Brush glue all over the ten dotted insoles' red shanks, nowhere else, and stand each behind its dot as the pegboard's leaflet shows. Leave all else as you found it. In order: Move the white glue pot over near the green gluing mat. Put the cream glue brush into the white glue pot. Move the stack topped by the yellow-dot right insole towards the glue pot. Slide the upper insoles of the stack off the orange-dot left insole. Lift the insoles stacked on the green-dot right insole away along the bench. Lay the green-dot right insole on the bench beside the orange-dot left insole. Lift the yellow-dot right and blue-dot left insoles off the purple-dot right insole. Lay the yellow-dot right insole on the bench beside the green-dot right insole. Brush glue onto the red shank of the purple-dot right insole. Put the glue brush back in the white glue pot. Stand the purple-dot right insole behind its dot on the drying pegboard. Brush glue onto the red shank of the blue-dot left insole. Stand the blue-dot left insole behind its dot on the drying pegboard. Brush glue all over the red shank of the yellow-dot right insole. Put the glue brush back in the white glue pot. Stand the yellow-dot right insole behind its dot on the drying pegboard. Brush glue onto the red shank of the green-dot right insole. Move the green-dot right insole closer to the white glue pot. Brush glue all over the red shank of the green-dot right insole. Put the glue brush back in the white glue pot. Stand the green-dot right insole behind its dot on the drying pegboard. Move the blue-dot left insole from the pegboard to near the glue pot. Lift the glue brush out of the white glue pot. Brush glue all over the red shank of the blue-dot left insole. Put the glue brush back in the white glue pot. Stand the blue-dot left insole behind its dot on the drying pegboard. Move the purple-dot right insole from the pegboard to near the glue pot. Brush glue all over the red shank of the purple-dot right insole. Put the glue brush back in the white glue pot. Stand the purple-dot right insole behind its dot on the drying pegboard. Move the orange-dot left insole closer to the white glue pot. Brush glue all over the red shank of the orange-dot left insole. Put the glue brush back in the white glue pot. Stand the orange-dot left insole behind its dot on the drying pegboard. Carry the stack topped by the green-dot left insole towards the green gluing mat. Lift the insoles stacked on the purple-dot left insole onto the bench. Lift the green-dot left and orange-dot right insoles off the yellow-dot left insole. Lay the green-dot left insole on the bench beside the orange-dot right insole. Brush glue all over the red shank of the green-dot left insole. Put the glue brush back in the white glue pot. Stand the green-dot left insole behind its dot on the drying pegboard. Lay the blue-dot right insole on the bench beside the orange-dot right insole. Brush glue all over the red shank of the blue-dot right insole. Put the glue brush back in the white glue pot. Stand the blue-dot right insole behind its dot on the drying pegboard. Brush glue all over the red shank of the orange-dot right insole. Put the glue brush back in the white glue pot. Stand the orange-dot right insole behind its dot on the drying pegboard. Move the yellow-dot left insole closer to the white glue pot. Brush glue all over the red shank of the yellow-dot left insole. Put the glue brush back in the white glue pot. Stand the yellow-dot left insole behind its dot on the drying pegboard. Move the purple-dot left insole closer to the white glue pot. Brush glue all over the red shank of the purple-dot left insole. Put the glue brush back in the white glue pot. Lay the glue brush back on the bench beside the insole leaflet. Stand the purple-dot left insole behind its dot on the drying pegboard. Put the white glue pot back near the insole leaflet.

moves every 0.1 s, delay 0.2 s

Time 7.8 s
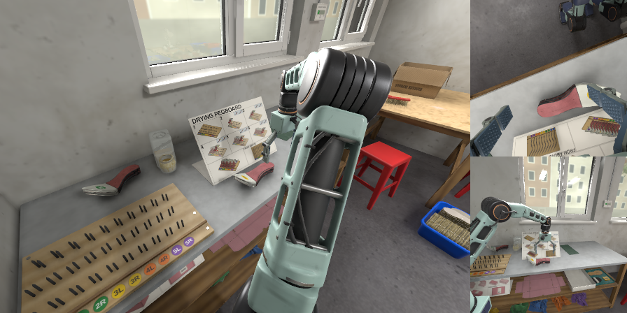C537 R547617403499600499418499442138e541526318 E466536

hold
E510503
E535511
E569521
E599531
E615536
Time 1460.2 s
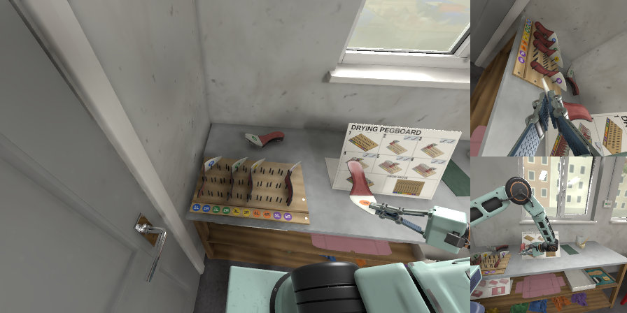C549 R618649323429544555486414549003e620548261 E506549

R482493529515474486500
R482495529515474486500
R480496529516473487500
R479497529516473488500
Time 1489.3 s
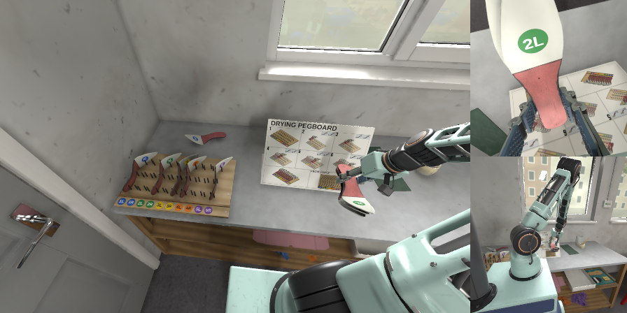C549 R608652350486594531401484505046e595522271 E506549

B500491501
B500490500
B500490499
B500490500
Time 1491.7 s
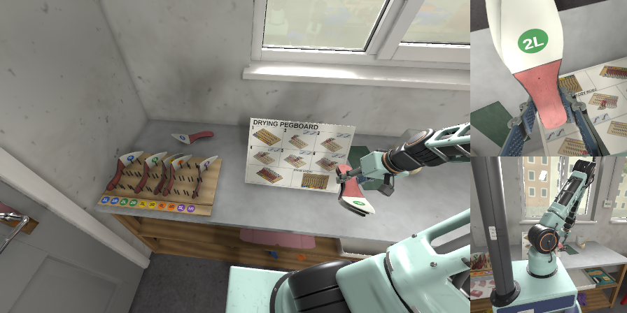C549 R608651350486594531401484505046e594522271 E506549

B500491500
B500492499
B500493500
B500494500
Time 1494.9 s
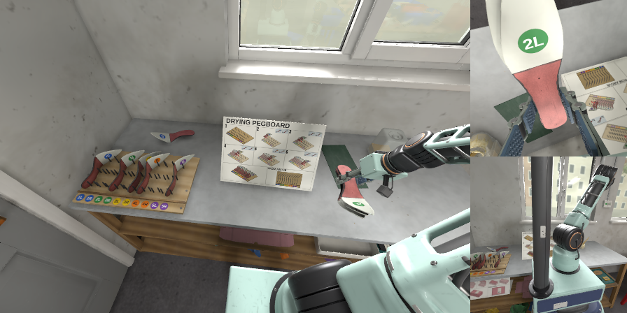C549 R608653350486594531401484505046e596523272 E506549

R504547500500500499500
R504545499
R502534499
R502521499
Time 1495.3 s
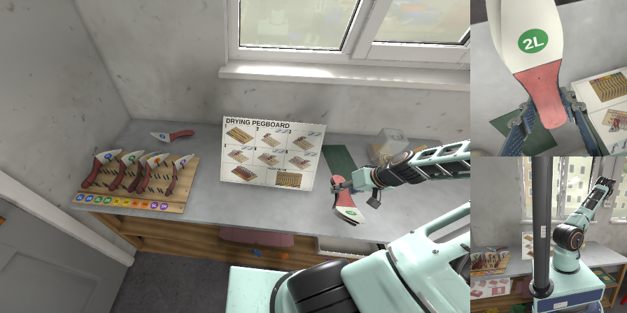C549 R609673350486594531401484505046e605533278 E506549

R501510499
hold
R500499500
hold
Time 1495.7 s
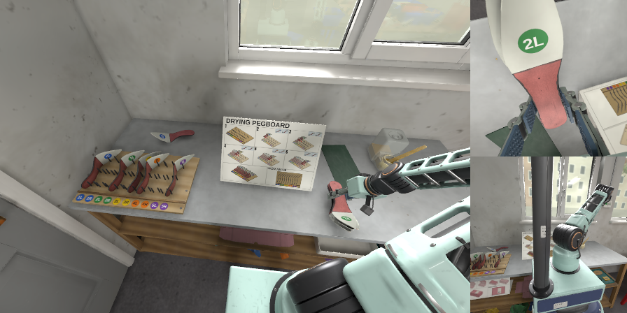C549 R610681349487594531401484505046e610540282 E506549

hold
R500501500
R500506500
R500511500
R500514500
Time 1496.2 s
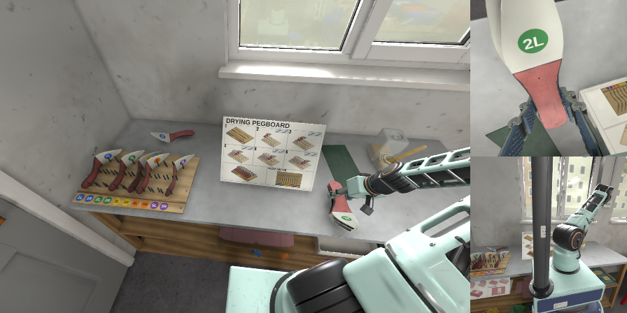C549 R610681350487594531401484505046e610540282 E506549

R500514499
R500508500
R500502500
hold
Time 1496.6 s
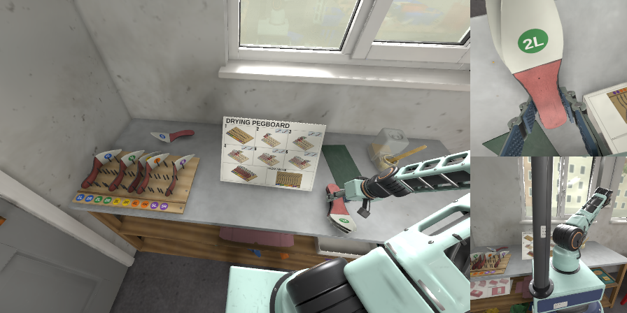C549 R610687349486594531401484505046e612544284 E506549

hold
hold
R500501500
R500503500
R500505500
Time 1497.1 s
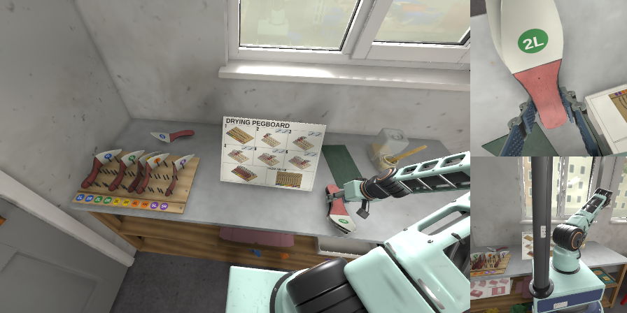C549 R610687349487594531401484505046e612545285 E506549

R500505500
R500500500
hold
hold
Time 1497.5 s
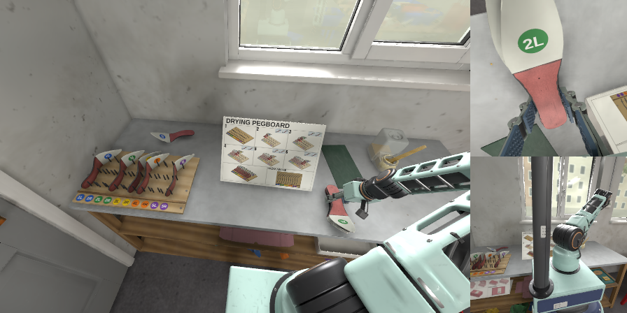C549 R610689350487594531401485505046e613546286 E506549

hold
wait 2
R500500500500500500511
hold
hold
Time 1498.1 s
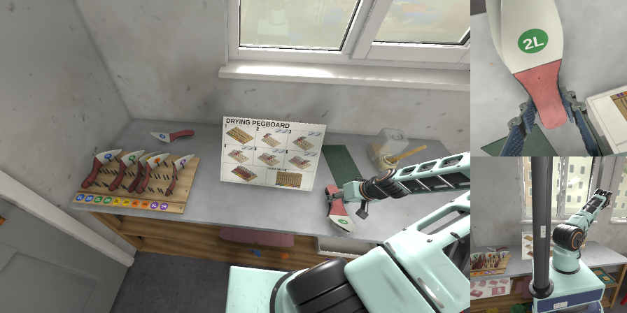C549 R610689350487594531401484505046e613546285 E506549

R501499499
hold
R500500500
hold
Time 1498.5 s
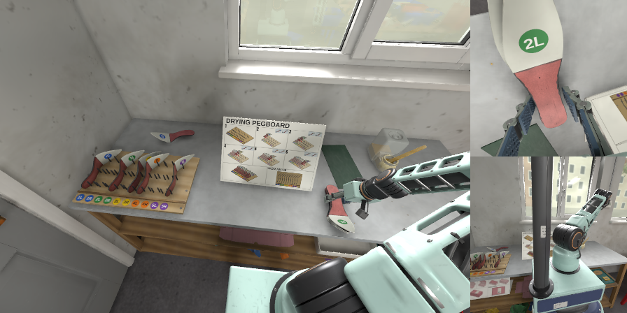C549 R610688349487594531401485505057e613545285 E506549

R500500501497499499500
R499500501493499497500
R498500503489499494500
R498501503486499493500
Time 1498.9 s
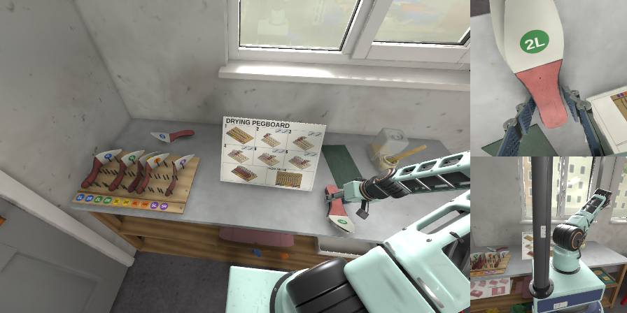C549 R610688349487595529401485505057e611545287 E506549

R499500504486499492500
R499499503488499493500
R499499503492499495500
hold
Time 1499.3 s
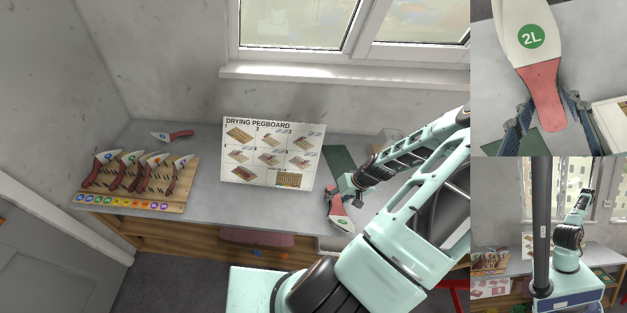C549 R610689350496599512400495505057e597541304 E506549

R500500500
hold
hold
R500502500
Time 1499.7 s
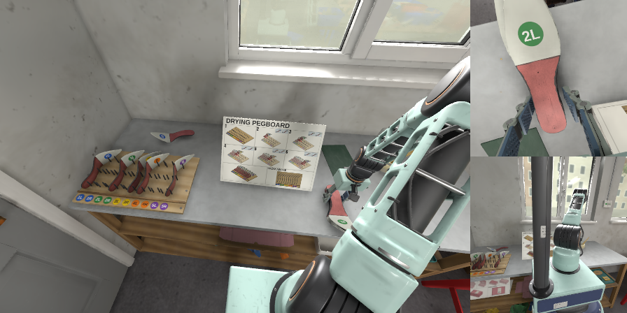C549 R610689351500600505400500504057e590541310 E506549

R500504500
R500505500
R500506500
R500506500
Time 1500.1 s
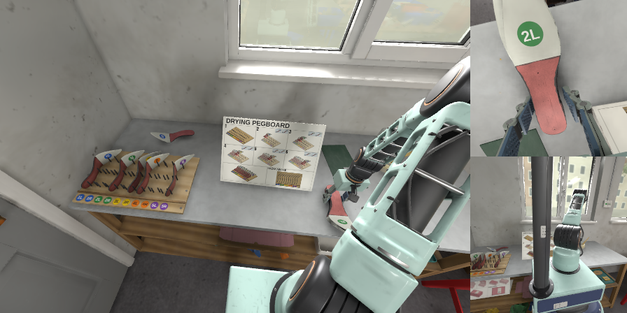C549 R610689351500600505400500504057e591542310 E506549

R500500500
hold
hold
hold
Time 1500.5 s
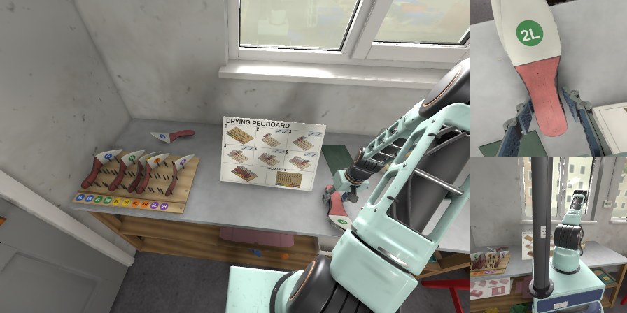C549 R610690351500600505400500504057e591543310 E506549

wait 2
R500496500
R500492500
R500490500
R500491500
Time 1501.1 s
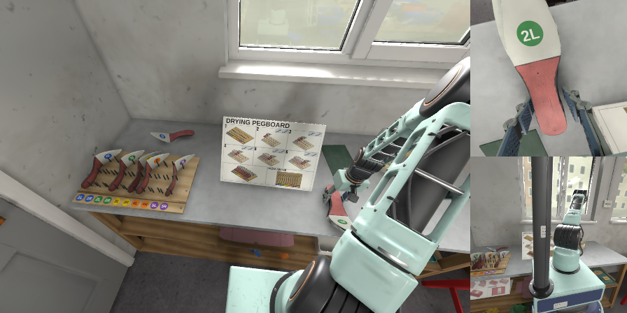C549 R610689351500600505400500504057e591542310 E506549

R500495500
hold
hold
R500500500500500500476
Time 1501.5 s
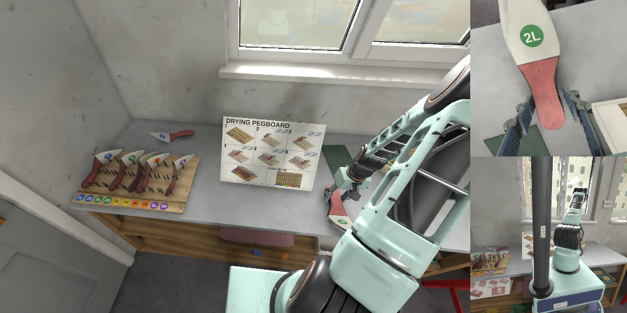C549 R610686351500600505400500504057e590539309 E506549

hold
hold
hold
hold
hold
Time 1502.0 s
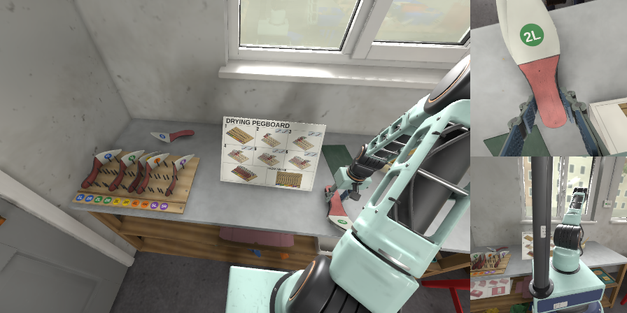C549 R610686351500600505400500504046e590540309 E506549

R500496500
R500490500
R500485500
R500483500
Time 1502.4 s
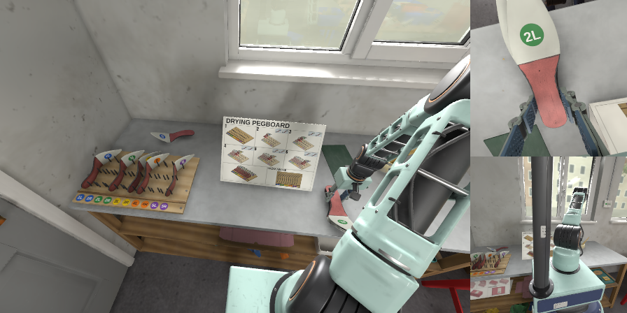C549 R609686351500600505400500504046e589539308 E506549

R500487500499500500500
hold
hold
hold
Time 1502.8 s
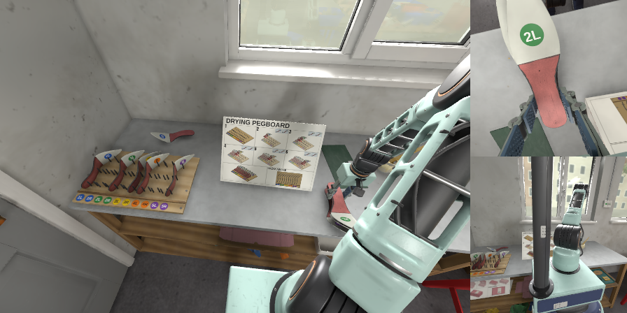C549 R610679351500600505400500504046e588535306 E506549

R500499500
hold
R502500500
R510500499
R520500498
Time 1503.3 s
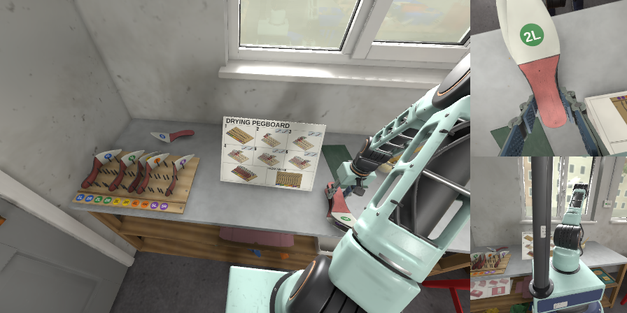C549 R610679351500600504400500504046e587535306 E506549

R533500496
R543502495499500500500
R545504495
R539506496
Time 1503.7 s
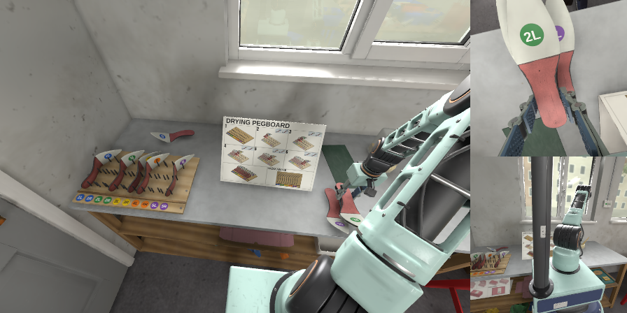C549 R621679350500600504400500504046e592537304 E506549

R526510498
R512514499
R504515500
R501513500
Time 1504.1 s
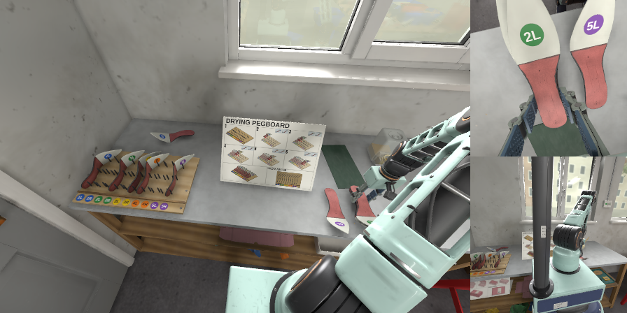C549 R635683349500600503400500504045e601544302 E506549

R500507500
R500502500499501500510
hold
hold
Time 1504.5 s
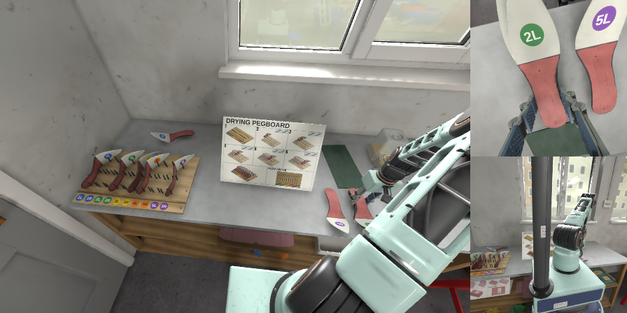C549 R635688349500600504400500504046e603548303 E506549

hold
hold
R500497500501500500500
R500495500
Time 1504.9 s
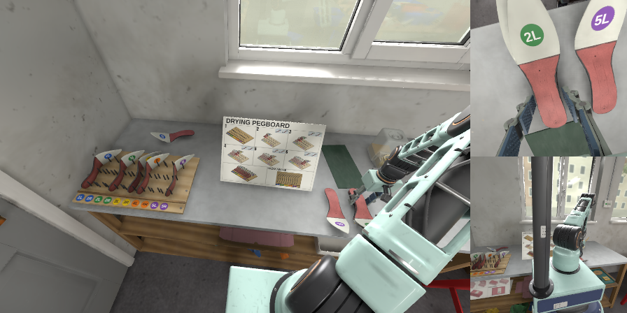C549 R636688349500600503400500505056e603548304 E506549

R500496499501500500500
hold
R500500500
hold
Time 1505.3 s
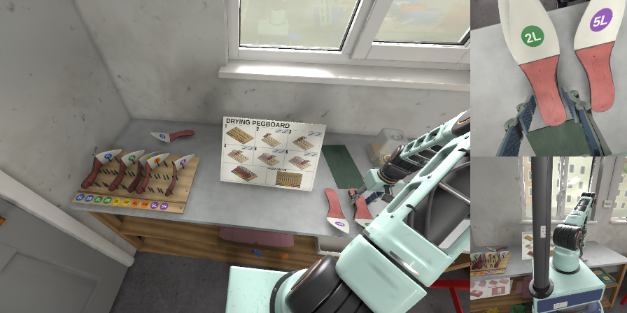C549 R636686349500600504400500505056e603547303 E506549

R500500500500500500477
hold
hold
hold
hold
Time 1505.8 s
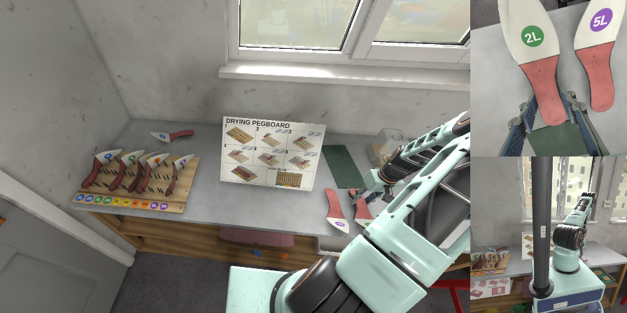C549 R636686349500600504400500505046e603547303 E506549

hold
R500499500
R500493500
R500487500
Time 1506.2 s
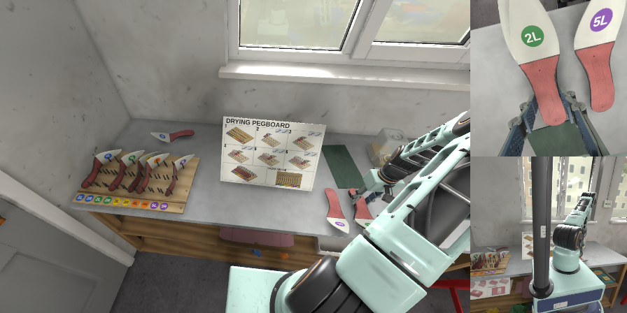C549 R636686349500600504400500505045e603547303 E506549

R500484500
R499485500
R499490500
hold
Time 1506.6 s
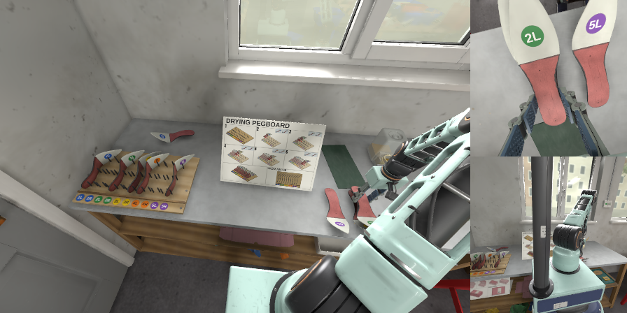C549 R636681349500600504400500505045e601544301 E506549

hold
hold
R509500499
R521500498
R534501496
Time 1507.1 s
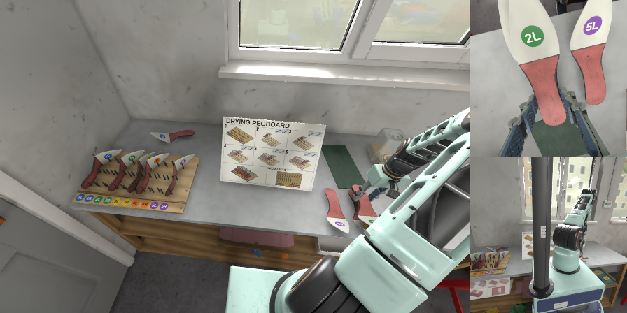C549 R635679349500600504400500505045e600542300 E506549

R544502496499500500500
R545504495
R538506496
R526510497
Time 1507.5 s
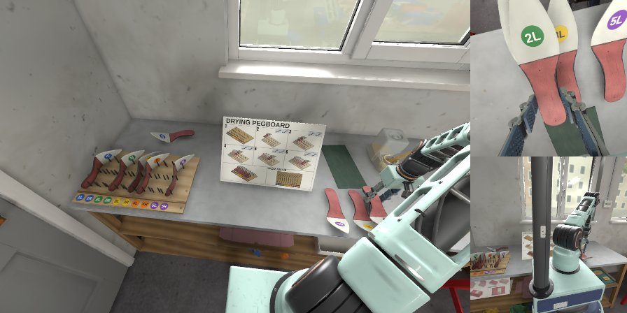C549 R649680348500600503400499505045e607548299 E506549

R513514499
R504515500
R501513500
R500507500
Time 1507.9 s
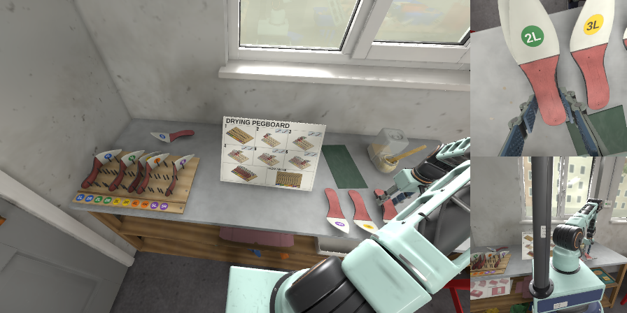C549 R661684347499600503400499504045e613557298 E506549

R500502500500500500511
hold
hold
hold
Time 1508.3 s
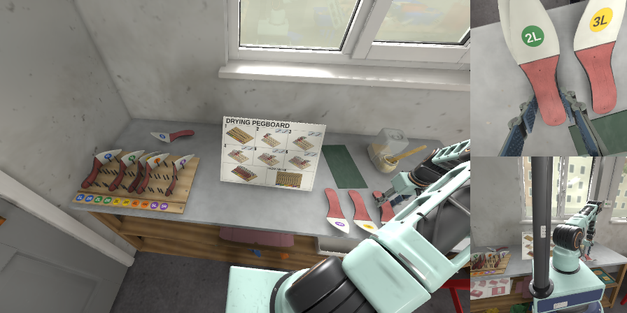C549 R661688347500600503400500504049e614560299 E506549

hold
R500497500
R500495500501500500500
R500496500
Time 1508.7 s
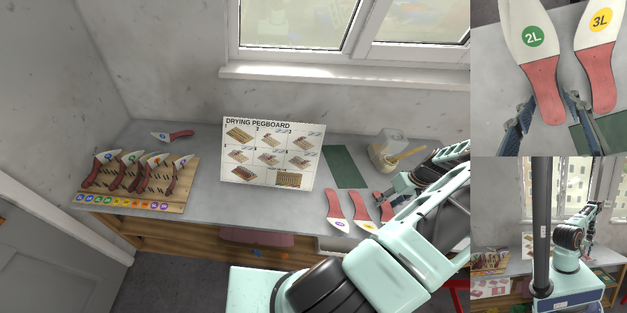C549 R661688347500600503400500504057e614560299 E506549

hold
hold
R500500500500500500477
hold
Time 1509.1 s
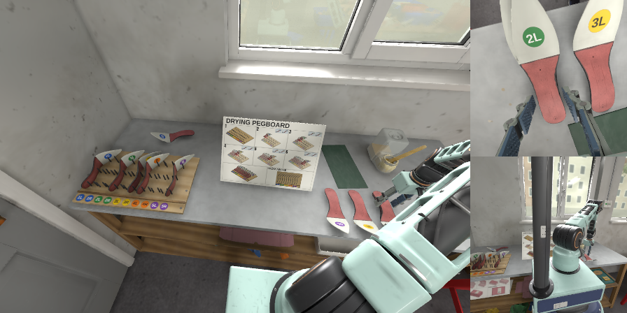C549 R662686347500600504400500504057e613558298 E506549

hold
hold
hold
hold
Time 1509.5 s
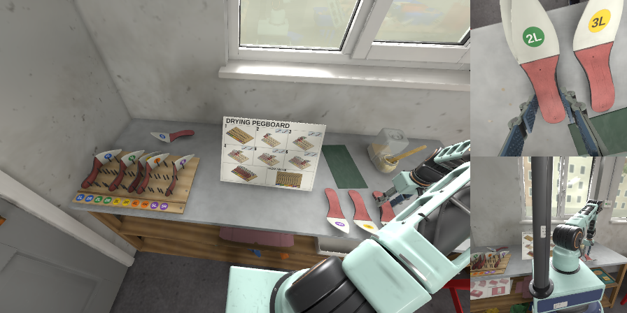C549 R662686347500600504400500504046e613558298 E506549

R500498500
R500493500
R499487500
R499484500
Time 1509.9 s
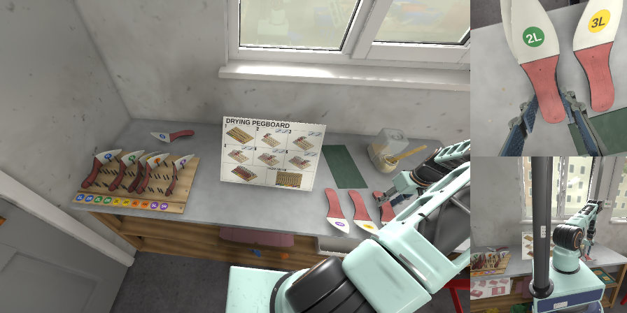C549 R662686347500600504400500504045e613558298 E506549

R500485500
R501491500
R500497500
hold
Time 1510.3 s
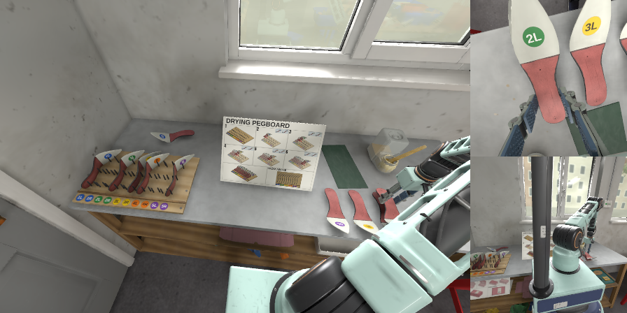C549 R661679347500600504400500504045e612554297 E506549

hold
R510500499
R521500498
R534501496499500500500
R543502495
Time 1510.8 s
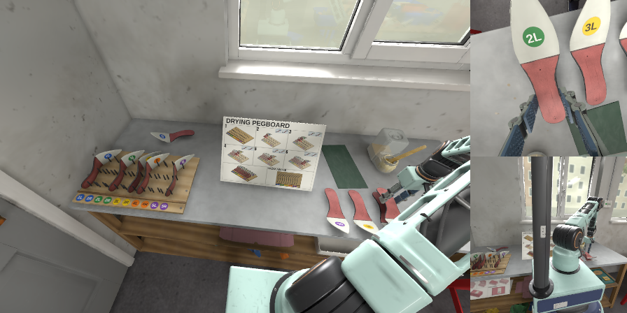C549 R663679347500600504400500504045e612555297 E506549

R544504495
R539507496
R525511497
R513514499
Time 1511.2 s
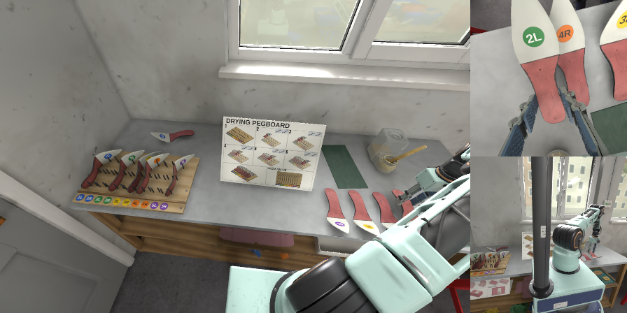C549 R680680345499600503400499504045e619568296 E506549

R505515500
R501513501
R500508500
R500502500499500500511
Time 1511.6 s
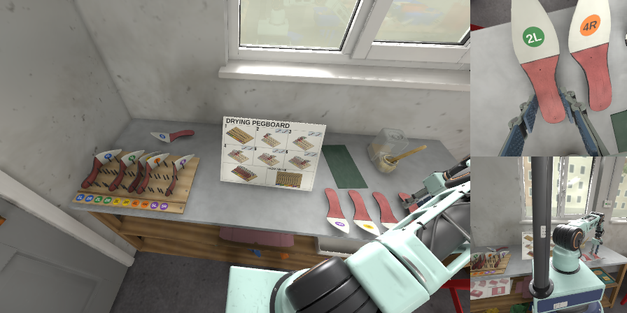C549 R687686345500600503400500504045e621579297 E506549

hold
R500500501500500500500
hold
hold
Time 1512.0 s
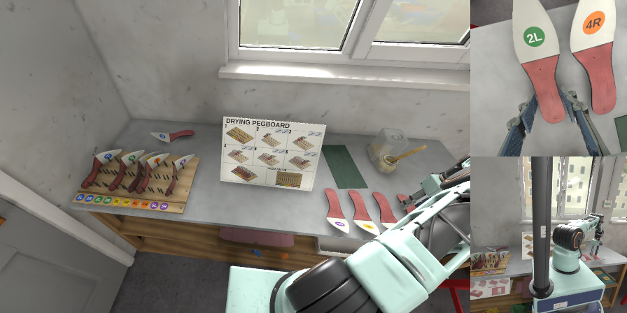C549 R687688345500600503400500504054e621581297 E506549

R500497499
R500495499501500500500
R500496500
hold
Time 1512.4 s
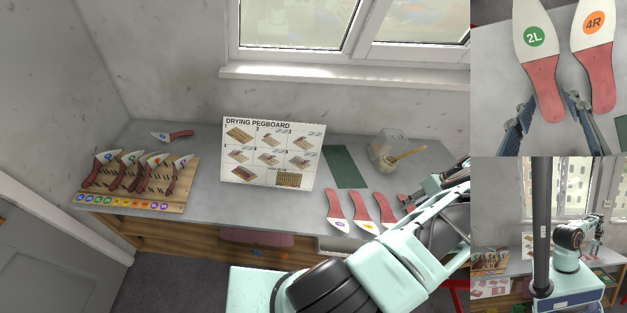C549 R687687345500600503400500504056e621581297 E506549

hold
hold
R500492500
R500485500
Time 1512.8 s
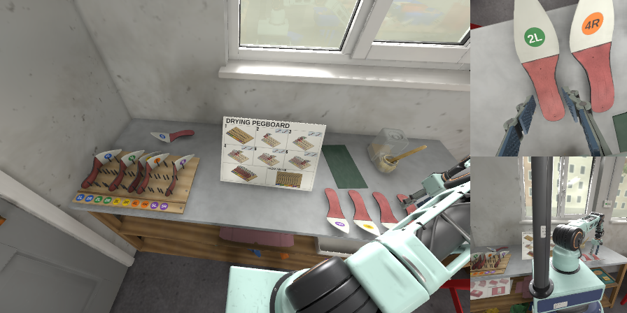C549 R687686345500600504400500504056e622580296 E506549

R500482500
R499484500
R500490500
hold
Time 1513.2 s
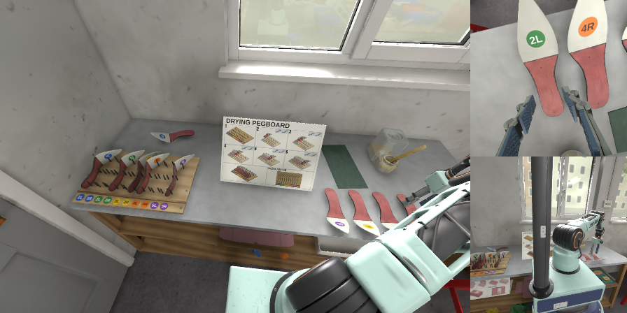C549 R687681345500600504400500504056e621576296 E506549

hold
hold
hold
B500499500
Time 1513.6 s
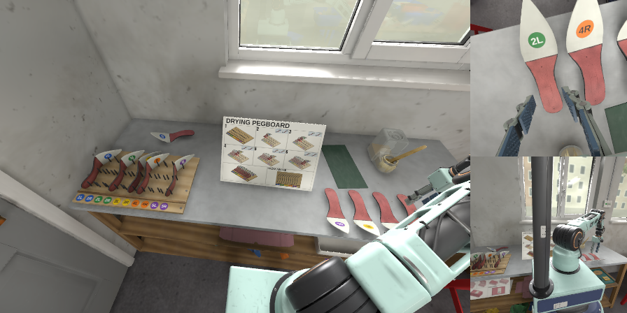C549 R687679345500600504400500504056e621574296 E506549

B500496500
B500493500
B500491500
B500488500
B500486500
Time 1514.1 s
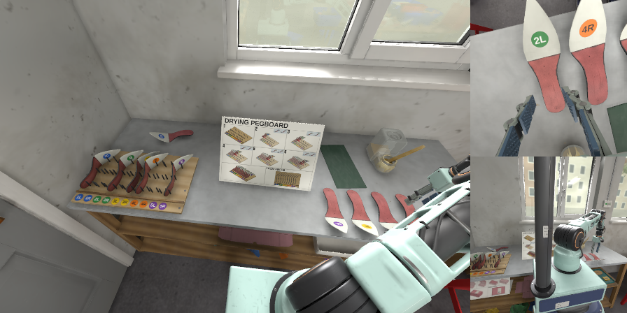C549 R687679345500600504400500504056e620574296 E506549

B500483500
B500481500
B500478500
B500476500
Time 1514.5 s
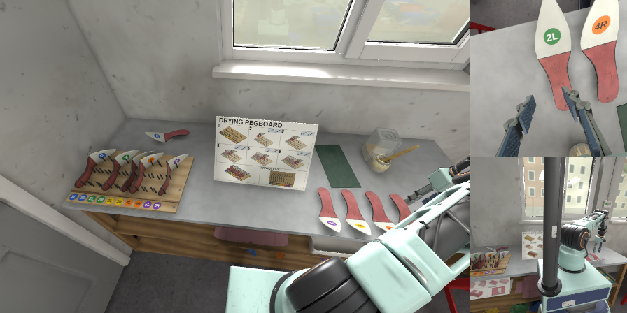C549 R688679345500600504400500504056e620574296 E506549

B500474500
B500472500
B500471500
B500469500
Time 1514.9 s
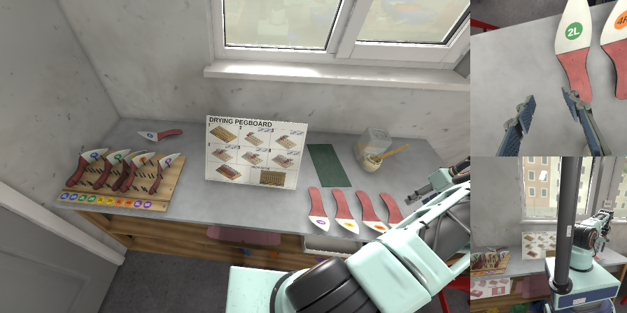C549 R687679345500600504400500504056e619574296 E506549

B500467500
B500465500
B500464500
B500464501
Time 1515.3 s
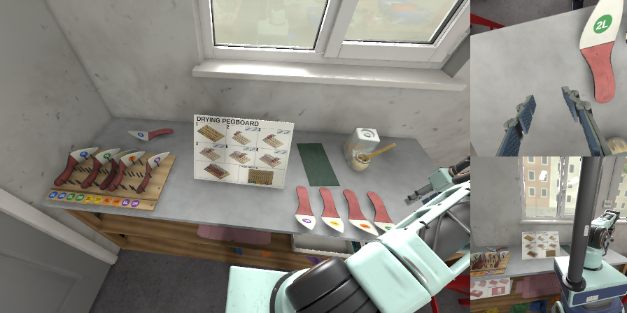C549 R687679345500600504400500504056e619574296 E506549

B500463501
B500462500
B500461500
B500461500
